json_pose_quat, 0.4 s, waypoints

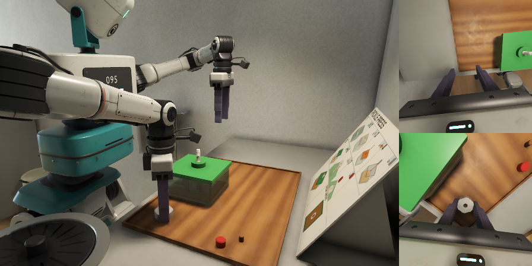R 369 -105 21, 0 0 -100, 50 -87 0, 47. L 399 293 194, 0 0 -100, -4 -100 0, 64. Base. Camera 672 -618 390, -36 90 -26, 93 37 0
{"right": {"position": [0.369, -0.105, 0.021], "rotation": [0.002, -0.966, -0.258, 0.001], "gripper": 0.047}, "left": {"position": [0.399, 0.293, 0.194], "rotation": [0.000, 1.000, -0.021, -0.001], "gripper": 0.064}, "base": [0.000, 0.000, 0.000]}

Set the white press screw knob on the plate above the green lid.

{"right": {"position": [0.383, -0.030, 0.143], "rotation": [0.002, -0.966, -0.259, 0.000], "gripper": 0.037}, "left": {"position": [0.399, 0.292, 0.194], "rotation": [0.000, 1.000, -0.021, 0.000]}}
